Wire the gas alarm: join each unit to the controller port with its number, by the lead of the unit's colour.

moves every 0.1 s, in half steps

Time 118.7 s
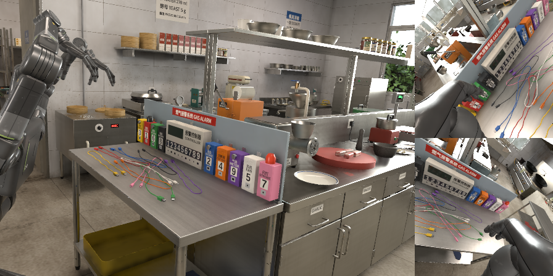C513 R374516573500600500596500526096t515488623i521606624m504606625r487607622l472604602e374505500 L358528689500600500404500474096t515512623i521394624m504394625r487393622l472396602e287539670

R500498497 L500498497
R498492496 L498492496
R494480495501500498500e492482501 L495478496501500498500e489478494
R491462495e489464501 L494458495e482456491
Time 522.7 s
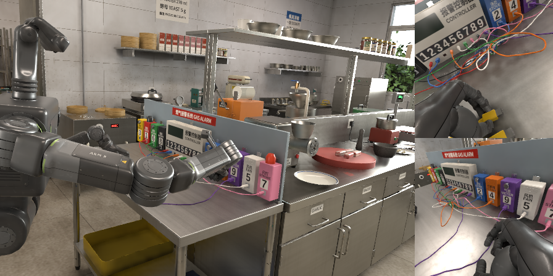C513 R499597533440574529544500590013t517527606i517567608m506543574r490540566l478539559e469568437 L404627625516598485417504444011t515466624i524441626m506440624r491460558l479460553e314607581

L500448503500492500500
L501428511500480500500t501486496i499508497m500506498r500499499l500499499
L501432521500464500500r500498499l500499499
L504450531499452502500
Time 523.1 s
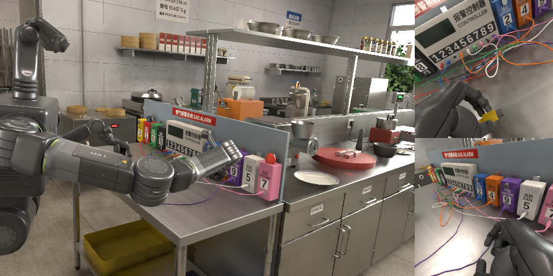C513 R499598533440574529544500590013t517527606i517567608m506543574r490540566l478539559e469568437 L404618626516598486422504438011t515467624i524441626m506440625r490459557l478459551e316605585

L505470536499444502500t502485495
L505484539499442502500
L504492538500442500500
L504496538500442500500
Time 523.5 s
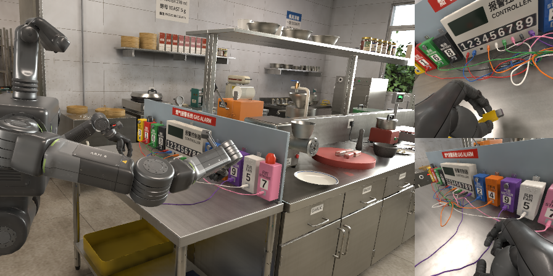C513 R499598533440574529544500590013t517527606i517567608m506543574r490540566l478539559e469568437 L405613634520598491449503414011t515467624i524441625m506440625r490457556l478458551e321605589

L505498536500442500500
L505498539499442502500
L504500538499442502500
L504500538499442502500
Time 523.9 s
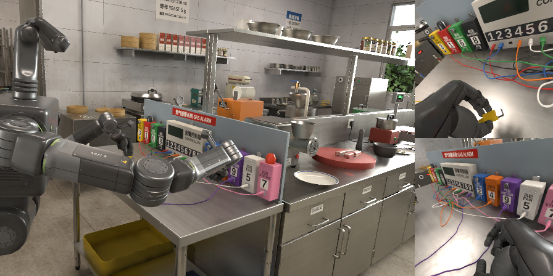C513 R499598533440574529544500590013t517527606i517567608m506543574r490540566l478539559e469568437 L407613643521598499489502401011t515467624i524441625m506440625r490457556l478458551e329606593

L505500536500440500500
L506498538500440500500
L506498538500442500500
L506498538499442502500e563488526
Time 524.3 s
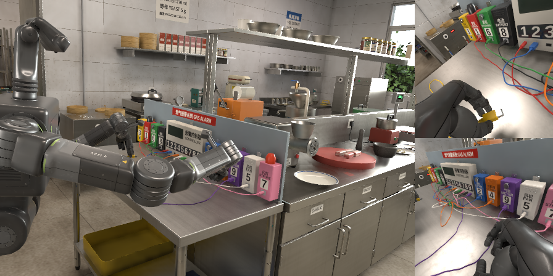C513 R499598533440574529544500590013t517527606i517567608m506543574r490540566l478539559e469568437 L408614650520598507528501404011t515467624i524441625m506440625r490457556l478458551e341605597

L506498538499442502500e563486523
L505498536499444502500
L504498534500450500500e558484517
L506498525500462500500e522458534
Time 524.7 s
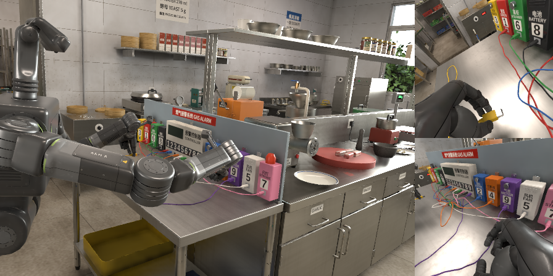C513 R499598533440574529544500590013t517527606i517567608m506543574r490540566l478539559e469568437 L409614658516598512560500420011t515467624i524441625m506440625r490457556l478458551e353602601

L501496516500474500500e489440544
L497496508t503484495i498509497m500507497e480452535
Lt504482494m500508497e490480513
Lt503485495i498508497m500507497
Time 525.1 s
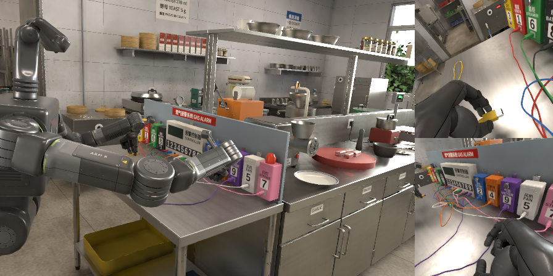C513 R499598533440574529544500590013t517527606i517567608m506543574r490540566l478539559e469568436 L409614661514598514569501428011t515467624i524441626m507440625r490457556l478458551e351594607

hold
hold
B501501499
B508506493
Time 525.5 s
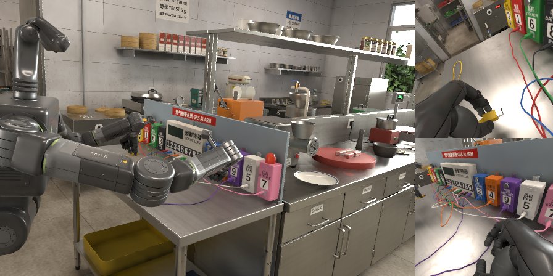C513 R499598533440574530544500590013t517527606i517567608m506543574r490540566l478539559e469568437 L409614661514598514569500428011t515467624i524441625m507440625r490457556l478458551e351594607

B520514483
B531522473
B533524471
B526519477
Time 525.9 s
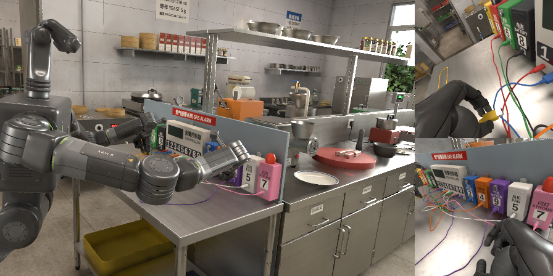C513 R510598535442574533550500586013t517527606i517567608m506543574r490540566l478539559e474568440 L428614668515598513564500423011t515467624i524441625m507440625r490457556l478458551e367594618

B513509489
hold
hold
hold
